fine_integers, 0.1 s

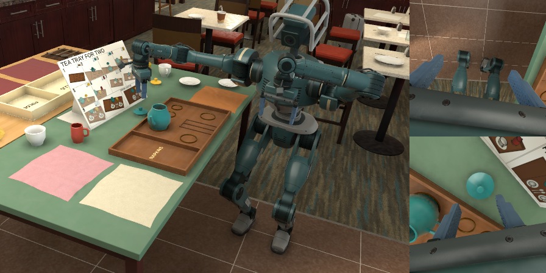R 407 -550 105, 0 1 -100, -51 -86 -1, 59. L 408 84 189, 0 0 -100, 0 -100 0, 110. Base. Camera 1682 444 810, -77 -40 -49, -49 87 8
40679,-55049,10546,-30199,8321,47,5935,40770,8369,18907,31404,2,-2,11000,0,0,0

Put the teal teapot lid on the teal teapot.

40679,-55049,8946,-30199,8321,47,5135,40775,8379,18906,31406,3,-2,11000,3,2,0
